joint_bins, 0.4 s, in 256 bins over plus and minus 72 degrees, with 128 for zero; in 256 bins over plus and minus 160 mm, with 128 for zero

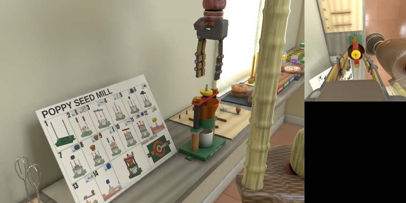R joints -34 -10 26 107 1 57 70, 391 248 292, 0 1 -100, -60 -80 -1, 52. Torso joints 249. Base. Camera -595 388 564, 93 5 -36, 6 -100 -1

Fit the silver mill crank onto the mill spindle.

140 141 130 118 127 123 83 75 128 128 128 128
